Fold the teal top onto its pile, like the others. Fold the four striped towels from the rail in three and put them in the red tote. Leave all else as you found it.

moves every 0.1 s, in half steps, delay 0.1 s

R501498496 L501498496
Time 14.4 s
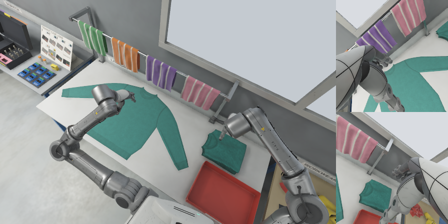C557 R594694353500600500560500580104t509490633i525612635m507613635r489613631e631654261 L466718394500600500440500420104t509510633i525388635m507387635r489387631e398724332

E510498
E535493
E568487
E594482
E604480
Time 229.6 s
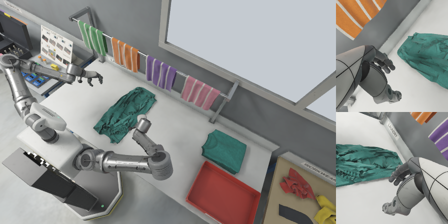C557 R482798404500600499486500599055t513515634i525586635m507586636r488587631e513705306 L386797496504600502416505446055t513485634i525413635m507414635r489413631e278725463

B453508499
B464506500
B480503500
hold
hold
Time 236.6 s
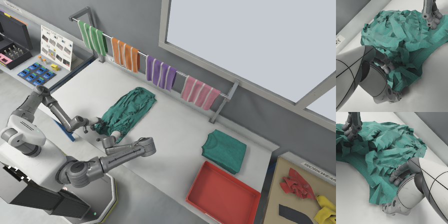C557 R433860405500600500531500595055t513515634i525586635m506586635r488587631e497767353 L390860431501600501428501431055t513485634i525414635m507414635r489413631e298786457

R499504498t501509499i500496500m500498500r500494500 Lt501487499i500506500m500503500r500506500
Rt500502500i500499500m500499500r500499500 Lt502476495i499513498m500506499
R501504497t500507499i500496500m500497500r500498500 Lt503470492i499518497m500509498r500504500
Rt501521495i499486498m500492499r500496500 Lt502474492i499518496m500511498r500505500
Rt503536489i499478496m500488498 Lt499490498i500510499m500508500r500507500
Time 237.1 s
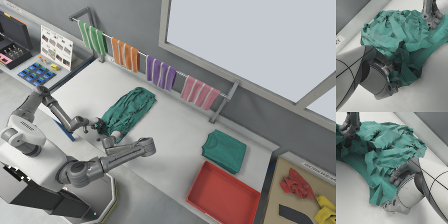C557 R433860405500600501531499595046t514522634i525584635m506584635r489583631e497767353 L390861431501600500428501431018t518458629i524428633m507421633r489419631e298786457

Rt503530490i499480496m500489498r500494500 L499504498t498504503i500502501r500508500
R498504497t500512497i499490498m500492499r500493500 L499504498t497509504m500503501r500507500
Rt497495504i500498501m500496501r500492500 Lt497508503i501498501m500502501r500506500
Rt497491504i500500501r500493500 L496506498t498506502
R500504496t497492504r500494500 Lt498505502i501497501r500503500
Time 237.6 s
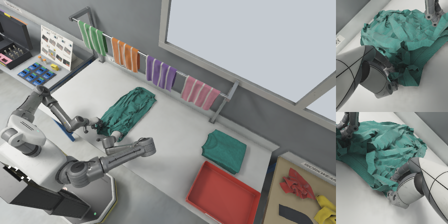C557 R433861405500600500531500595007t518546629i524566633m506571633r489573631e497767353 L390861431501600501428501431015t517461632i524433633m507428634r489430631e298786457

Rt498494503i501501501m500499501r500495500 Lt499504501m500500501
Rt498495502i501502501 Lt499504501i500496501
R501506497t499496501r500497500 Li500496502
Rt499496501i500503501m500500501r500499500 Lt499503501r500499500
Rt498493501i500507502m500504501r500505500 Lt499505501i501493502m500497502r500495500
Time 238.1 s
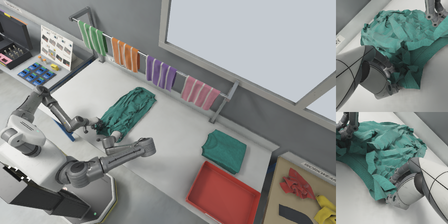C557 R433861405500600501531499595016t516536633i524566634m506570634r489566631e497767353 L390861431501600501428501431021t516467633i524432634m507428634r489432631e298786457

R500504496t498489501i501511502m500508501r500511500 Lt499508500i501490501m500494501r500490500
Rt498488500i501512501m500509501r500511500 L499506498t499508500i501489501m500494501r500490500
Ri501512501m500508501r500508500 Lt499506500i501489501m500494501
Ri501511501m500506501 Li501490501m500495501
Rt500499500i500509501 Li501491501m500495501
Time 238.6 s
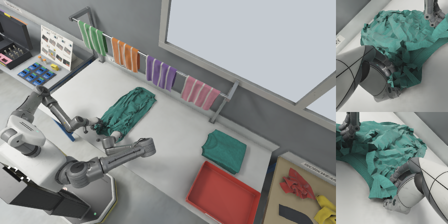C557 R433861404500600501531499595038t514523634i525576634m506578634r489578631e497767353 L390861431501600501428501431037t514477634i525425635m507423634r489421631e298786457

Ri500508501m500504501 L498504501m500496502
R500504500t500503500i500500501m500498501r500498500 Lt500499500i500497501m500498501r500503500
Rt501510499i500496500m500499500r500496500 L498506501t501486498i499506500m500502500r500505500
Rt500501501i501501501m500500501r500499500 Lt503471492i499515497m500507498
Rt500499501i501499501m500498501r500499500 L497506499499498503500t505459484i498523494m499512497
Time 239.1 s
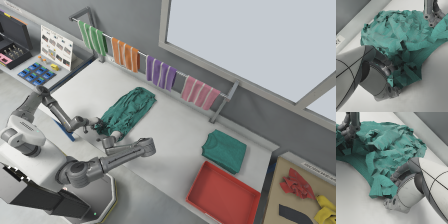C557 R433861405500600501531499595034t515528633i524577635m506578634r489577631e497767353 L390861431501600501428501431031t515470633i525423635m507422634r489424631e298786457

Rt501513497i500492499m500496500r500497500 Lt503468485i498520493m499512497r500503500
R500504496t503532489i499482496m500491498r500495500 Lt500486494i499512496m500508499r500505500
Rt504539484i498478493m500488496r500495500 L499504498t499493498i499509498m500504500r500505500
Rt501521491i499486496m500491498r500495500 Lt498500501i500506500m500501501r500505500
Rt499509497i499491497r500495500 Lt498501502i500505500r500503500
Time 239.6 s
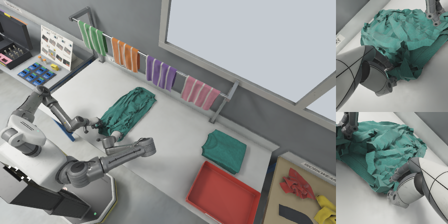C557 R433861405500600500531500595002t519549628i524565633m507569633r489572631e497767353 L390861431500600501428501430002t519451628i524433633m506432633r489430631e298786457

Rt499504500i499494499m500497501r500495500 Lt497507503i500500501m500499501r500499500
R499504498t498499502i499496500m500499501r500496500 Lt497514504i501496501m500497502r500497500
Rt498497502i500497500r500496500 Lt497515504i501494502r500496500
Rt498496502 Lt498513503i501494502m500496502
Rt498496502i501500501m500500501r500497500 Lt499506501i501493502m501496502
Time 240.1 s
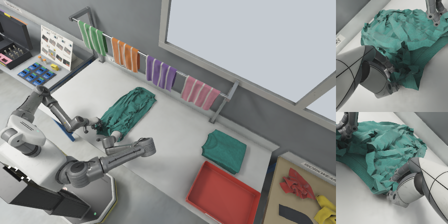C557 R433861405500600500531500595004t518545631i524564634m507567634r489565632e497767353 L390861431501600501429501430019t516467634i524433634m506431634r489429631e298786457

Rt499496501r500499500 Lt500498500i501497501m500498501r500503500
Rt499494501i500502501m500501501r500502500 Lt501490498i500501500m500500501r500506500
Rt498492501i500504501m500502501r500505500 L499506498t502484496i500504499m500502500
Rt499493501i500505501r500505500 L499504498t502480494i499507498m500503499
Rt499498501i501503501r500501500 Lt502475490i499513496m500506498r500502500
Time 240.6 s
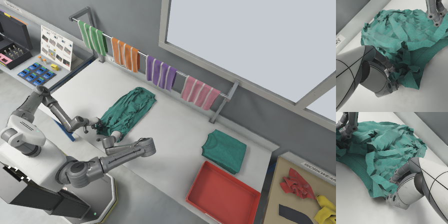C557 R433861405500600500531500595014t516536633i524564634m507567634r489567631e497767353 L390861431501600501429501430010t517459632i524434634m506432634r489433631e298786457

R500504496t501508498i500498500m500499500r500495500 Lt503472485i498517493m500509497
Rt502520494i499493498m500496499 Lt502476488i498516494r500502500
R501504497t503528489i498487495m500493498 L499506498t502479490i498515495m500506498r500502500
R501502497t503531485i498483493m499491497 Lt503473485i498519493m499508497r500502500
Rt503530484i498482492m499491496r500499500 L497504499t503472484m499509497r500502500
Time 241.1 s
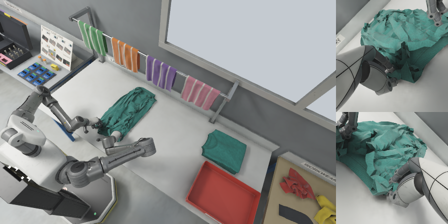C557 R433861405500600500531500595002t518545631i524562634m507565634r489563632e497767353 L390861431500600500428501430002t518453631i524436634m507435633r489436632e298786457

Rt503530483i498481492m499491496r500498500 Lt503470484i497520492m499510497r500502500
R499504498t503531482i498479491m500490496 Lt503470483i496521491
Rt504531483r500498500 Lt504469483m500510496r500502500
Rt504531483r500498500 Lt504469482i498522491
Rt504532483i491483493m499489496r500498500 L497506499t504469482
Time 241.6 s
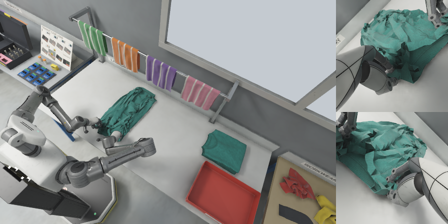C557 R433861405500600500531500595000t518547631i532559633m506564634r489561632e497767353 L390861431500600500428501430001t518453631i523436634m506437634r489438632e298786457

Rt504532482m499488496r500498500 Lt504469482
R500504496t504532482i490482493r500498500 Lt504468482m500510496r500501500
Rt504532481i491480491m500488495r500498500 Lt504468482
Rt504533481i493478490m500488495r500498500 Lt504468482m499511496
Rt504533481i493478490m500488495 Lt504468482i494521491r500501500
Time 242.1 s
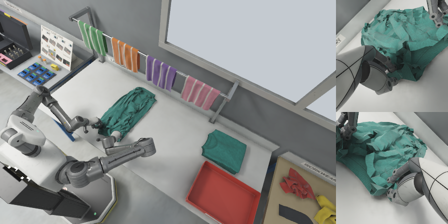C557 R433860405500600500531500595000t518547631i529560635m506562634r489558632e497767353 L390861431501600501429501430000t518453631i528437634m507436634r489439632e298786457

Rt504533481 Lt504468482
Rt504533481i498475489 Lt504467482r500502500
Rt504533481 Lt504467481i492521491m500512495
Rt504534481r500499500 Lt504467481
Rt504534481 Lt504467481i494523490
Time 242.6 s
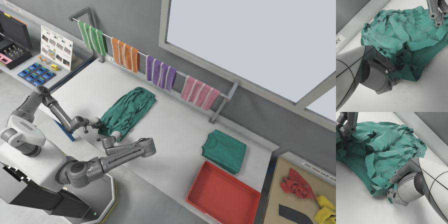C557 R433860405500600501531499595000t518547632i525562636m506561634r489557632e497767353 L390860431501600500428501430000t518453632i523436635m506437634r489441632e298786457

R499504498t504534481 L498504501t504467481
R501492502502500499500t504534480i496475488m500488494 L499492503500500500500t504467481
R502478503503500498500t504534480 L502476503503500498500t504465481i491520491m499512495r500501499
R504464507503500498500t504534480 L504462507505500497500t504465480i490517492m499513494r500502499
R506454506506500499500t504534480e506466499 L504454507504502495500t504465480
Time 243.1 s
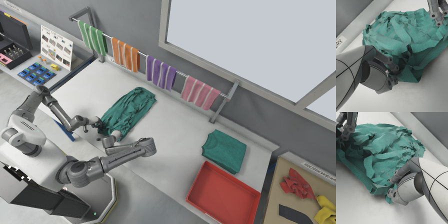C557 R433858406501600502531498595000t518548632i524562636m507561635r489556632e498766352 L391858432501600502429502430000t518452632i532442634m507437635r489442631e298785457

R506450506508500498500t504534480r500499500 L504452507504502495500t504465480i489518492m499514494r500502500
R505450509508500498500t504534480 L505450509506500494500t504465480e499470510
R507452512508500498500t504534480 L506450513506500494500t504466480i490521490
R510452513507500496500t504534480 L508450514506500494500t504466480i495526488
R512450516508500498500t504534480 L510450517507500493500t504466480
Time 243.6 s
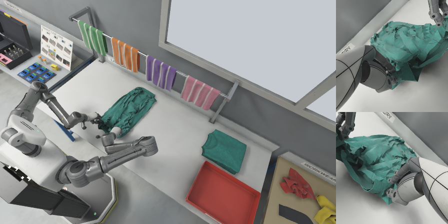C557 R435845409503600509531491595000t518548632i524562636m507561635r489556632e500758351 L392845435506600506428509431000t519451632i527437636m506438635r489444631e296778459

R514450522510500496500t504534480e506464494 L513450520509500492500t504466480
R518448526513500494500t504534480e504466495 L517448527509500492500t504466480r500501500
R521444534516500495500t504534480e505466490 L521444534511498491500t504466480
R526444538517502494500t504534480e508468490 L525442541513498487500t504466480m500514494
R528444542517502494500t504534480e505472490 L528444542515498486500t504466480
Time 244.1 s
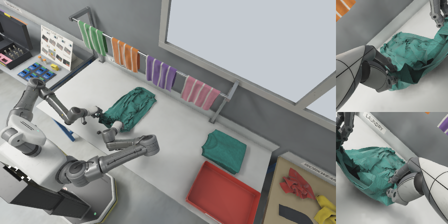C557 R441831417507598519530480593000t518548632i524562636m507561635r489555632e501749349 L397831443514598515430520432000t519451632i529438636m506438635r489444631e296771461

R529442543519502493500t504534480e505472490 L527444544513498487500t504466480
R530444545519502493500t504534480e504478491 L527444544513498487500t504466479m499514493
R529448543518502496500t504534480e500478493 L529446543513498487500t504466479
R527452540517502497500t504534480 L526452543513498487500t504466479
R526456538516502495500t504534480 L523456537513500487500t504466479e504484502
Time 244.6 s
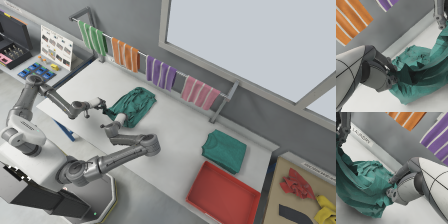C557 R449817429512593534531463588000t518548632i524562636m507561635r489555632e502742346 L406816456525593526434536434000t519450632i529438636m506438636r489445631e296765462

R521460534513502494500t504534480 L521460534512500488500t504466479
R517468527511502495500t504534480 L517468527508498490500t504466479
R513476518510500496500t504534480 L512476519506498494500t504466479
R507486507506500499500t504534480 L507486507t504466479
Rt504534480i496474488 Lt504466479
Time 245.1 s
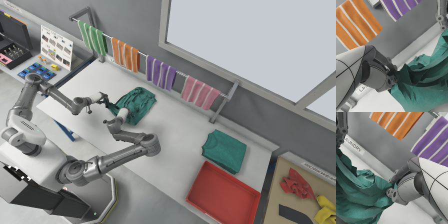C557 R454808438516589543530454584000t518548632i524562636m507561635r489555632e502739345 L411808464531589533438546436000t519450632i529438636m506438636r489445631e297762463

Rt504534480 L499498498501500497500t504466479
Rt504534480 Lt504466479
Rt504534480 Lt504466479
Rt504534480 Lt504466479
Rt504534480 Lt504466479
Rt504534480 Lt504466479
Rt504534480 Lt504466479
Rt504534480 Lt504466479
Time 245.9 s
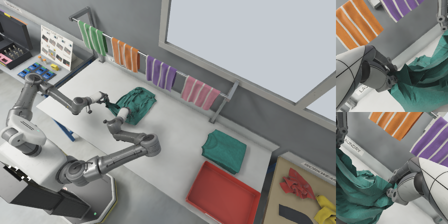C557 R454808437516589544530454583000t518548632i527562636m507562635r489555632e502739345 L411808464532588534439547436000t519450632i529438636m506438636r489445631e297762463

Rt504534480 Lt504466479
Rt504534480 Lt504466479
Rt504534480m498487494 Lt504466479 B501500500
Rt504534480 Lt504466479 B507500500
Rt504534480m499487494 Lt504466479 B519500500
Rt504534480 Lt504466479 B530500501
R504504507t504534480 Lt504466479 B539500501
Rt504534480 Lt504466479 B543500501
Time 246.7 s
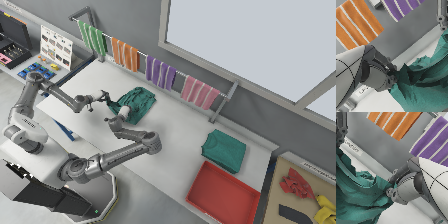C557 R457807443516588544530453583000t518548632i527562636m506561635r489555632e506739351 L414807470533588534439547436000t519450632i529438636m506438636r489445631e301762469

Rt504534480 Lt504466479 B542500501
Rt504534480 Lt504466479 B536500501
Rt504534480 Lt504466479 B527500501
Rt504534480 Lt504466479 B516500501
Rt504534480 Lt504466479
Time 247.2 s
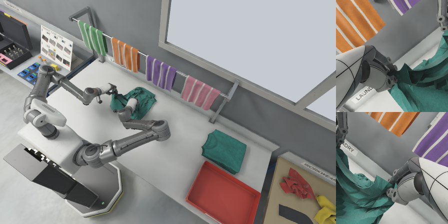C557 R468808461516589543530454584000t518548632i527562636m506561635r489555632e517739368 L425808488532589533439546436000t519450632i529438636m506438636r489445631e310762485

Rt504534480 Lt504466479
Rt504534480 Lt504466479
Rt504534480 Lt504466479
Rt504534480 Lt504466479
Rt504534480 Lt504466479
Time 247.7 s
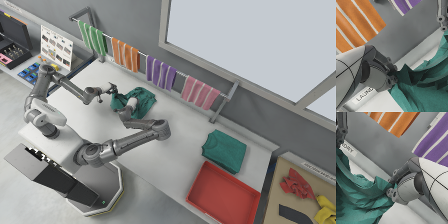C557 R468808462516588544530453583000t518549632i527562636m506561635r489555632e517739370 L425808488532588534439547436000t519450632i529438636m506438636r489445631e311762486

Rt504534480 Lt504466479
Rt504534480 Lt504466479
Rt504534480 Lt504466479
Rt504534480 Lt504466479
Rt504534480 Lt504466479
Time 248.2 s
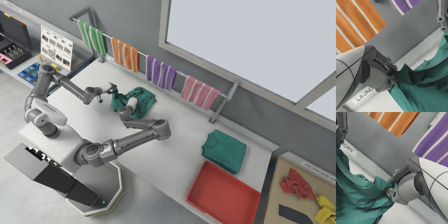C557 R468808462516589544530454583000t518549632i527562636m506561635r489555632e517739370 L425808489532588534439547436000t519450632i529438636m506438636r489445631e311762486

R500498500t504534480 L500498500t504466479
R510498508502500499500t504534480 L506496510502500499500t504466479
R520496518504502500500t504534480 L515496524503498498500t504466479
R530496526506502499500t504534480 L521496534504498495500t504466479
R536496532508502498500t504534480e498500504 L524496539504498495500t504466479
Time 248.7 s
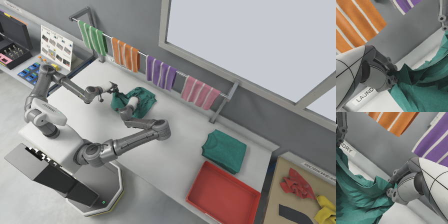C557 R470808464516588545530453583000t518549632i527562636m506561635r489555632e517740370 L427808491533588535440548436000t519450632i529438636m506438636r489445631e312763486

R539496537508504498500t504534480e499500505 L526496543506498494500t504466479
R537494538508504498500t504534480 L527494544506498494500t504466479
R536496539t504534480 L525496545506498494500t504466479e523504503
R534496540505502497500t504534480 L526496547506498494500t504466479
R532500541508502498500t504534480 L527502544505498497500t504466479
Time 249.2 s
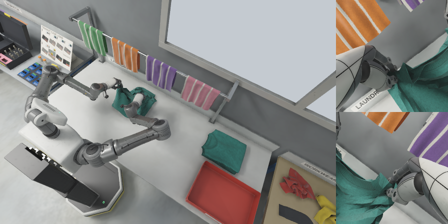C557 R481807475519585549531448579000t518549632i527562636m506561635r489555632e517740370 L434807504536585539443553437000t519450632i529438636m506438636r489445631e316764487

R530506542506502499500t504534480e493516519 L529508543505498497500t504466479
R531518544504502500500t504534480 L530516545t504466479
R531524547505504497500t504534480 L530524545502498496500t504466479
R531532544t504534480 L529530548504498495500t504466479e536530497
R530536545503502498500t504534480e484538528 L531536547504498495500t504466479e537530496
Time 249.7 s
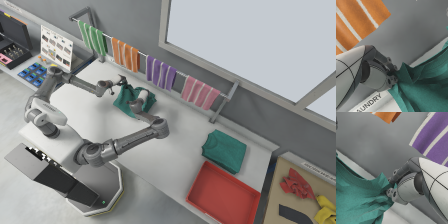C557 R490811487522583552532444576000t518549632i527562636m506561635r489555632e515746375 L442811516537583542445556438000t519450632i529438636m506438636r489445631e322768487

R530538545506502499500t504534480e483544529 L530540545503498498500t504466479
R529540543t504534480e482546528 L529542543503498498500t504466479
R528540542504502500500t504534480e481548526 L526540543505498497500t504466479
R527536540503502498500t504534480e477546528 L526538538t504466479
R525538537503500498500t504534480e478550525 L524538535502500496500t504466479
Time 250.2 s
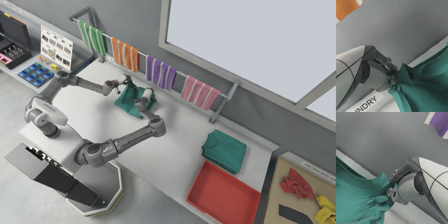C557 R498821500523581554533441574000t518549632i527562636m506561635r489555632e511756382 L451821529538581545448559439000t519450632i529438636m506438636r489445631e332776486

R525536537506500499500t504534480e474546527 L524536535502500496500t504466479
R524540535t504534480 L522540536502500496500t504466479
R524538535503500498500t504534480 L523538538505500497500t504466479
R522542533503500498500t504534480 L521542534t504466479
R521540531505500497500t504534480 L521540531502500496500t504466479
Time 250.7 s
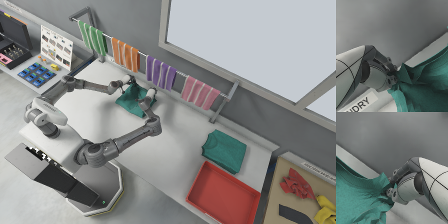C557 R505832511525579556532439572000t518549632i527562636m506562635r489555632e505767388 L458832540540579547449562440000t519450632i529438636m506438636r489445631e342785482

R519536528t504534480 L519536528502500496500t504466479e552534473
R516532526504500500500t504534480 L516532526503500498500t504466479e553528475
R512526521t504534480 L512526521503500498500t504466479e548524475
R508520514t504534480 L508522514t504466479
R504508507t504534480 L504510507t504466479
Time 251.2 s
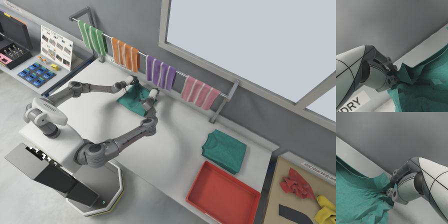C557 R510842519525577558531436571000t518549632i527562636m506562635r489555632e497779393 L463842548541577549450564441000t519450632i529438636m506438636r489445631e353793476

Rt504534480 Lt504466479
Rt504534480 Lt504466479
Rt504534480 Lt504466479
Rt504534480 Lt504466479
Rt504534480 Lt504466479
R498496497t504534480 L498494497t504466479
Rt504534480 L497492495t504466479
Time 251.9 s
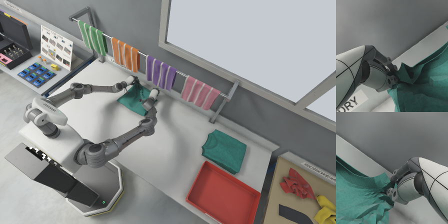C557 R511843520525577559531436570000t518549632i527562636m506562635r489555632e495781394 L464844549541577549450564441000t519450632i529438636m506438636r489445631e355794474

Rt504534480r500499500 Lt504466479
Rt504534480 Lt504466479
Rt504534480 Lt504466479
Rt504534480 Lt504466479
R498496497t504534480 Lt504466479
R498500497t504534480 L498500497t504466479
R498512497t504534480e491518508 L498512497t504466479e510518497
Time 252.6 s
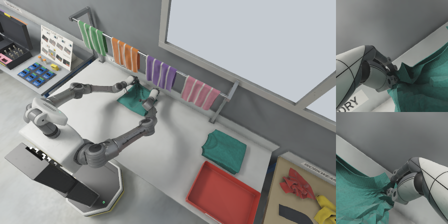C557 R511843520525577559531436570000t518549632i527562636m506562635r489554632e495781394 L464843549541577549450564441000t519450632i529438636m506438636r489445631e355794475

R498528497t504534480e492534507 L498526497t504466479e510534497
R499534498t504534480e494542506 L499534498t504466479e508540498
R499526498t504534480e493536504 L499526498t504466479e508532498
R498512497t504534480e493522504 L498510497t504466479e508518498
Rt504534480 L497498495t504466479
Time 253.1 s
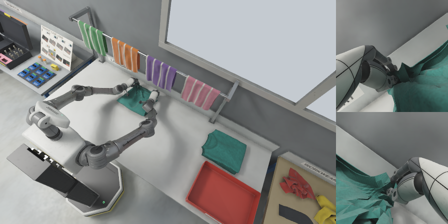C557 R511851520525577559531436570000t518549632i527562636m506562635r489554632e495788394 L464851549541577549450564441000t519450632i529438636m506438636r489445631e355801475

Rt504534480 Lt504466479
Rt504534480 Lt504466479
Rt504534480 Lt504466479
Rt504534480 Lt504466479
Rt504534480 Lt504466479
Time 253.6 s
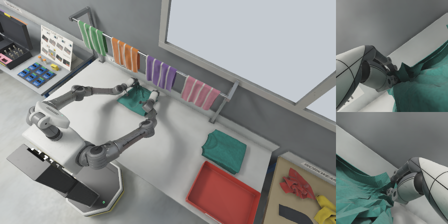C557 R511851520525577559531436570000t518549632i527562636m506562635r489554632e495788394 L464851549541577549450564441000t519450632i529438636m506438636r489445631e355801475

R499496498t503527485i494478490m500489495r500502500 L499496498498498501500t503473485i492521491m500512494r500499500
R501496502497500499500t500510496i496488496m500494498r500504500 L499496503497498502500t500490496i494512496m500507497r500497500
R502498503494500501500t498492502i499499499m500501500r500509500 L500496504496500505500t498509502i497501499m500500499r500492500
R502498503492500502500t498492502i502497499m500499500r500505500 L500498504496500505500i499504499m500502499r500496500
R504496502492502502500t498488502i501501499m500503500r500506500 L500498504493500504500t498512502i499500499m501499500r500495500
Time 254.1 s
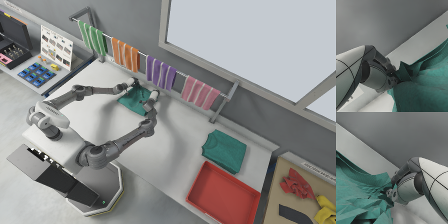C557 R512851521525579556532438572002t518545633i524563636m507562636r489561632e494788395 L464851550539579547449561440001t518455633i526438636m506438635r489439631e356800475

R505496504492502502500t499493501i501500499m500501499r500501500 L500496504493500504500i499500499m501500500r500499500
R505496504495500503500t499491501i501504500m500504500r500504500 L501494506496500505500t498509501i499496500m500496500r500495500
R505496504495500503500t499495500i500501500m500501500r500501500 L501496506496500505500t500501500i500499500m500499500r500499500
R506496506t499493500i500504500m500504500r500504500 L502496508495498503500t500501499i500496500m500496500r500496500
R507494508496500500500t500497500i499501500m500501500r500502500 L503494510497498502500t500498499i501499500m500499500r500499500
